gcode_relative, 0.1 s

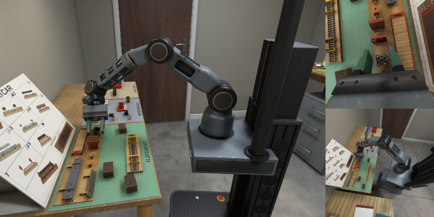R 572 100 38, -16 72 -68, 98 22 0, 40. Base. Camera 274 815 477, 3 -91 -42, -100 -4 1

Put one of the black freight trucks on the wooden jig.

G91 G1 X-0.1 Y0.1 Z-2.5
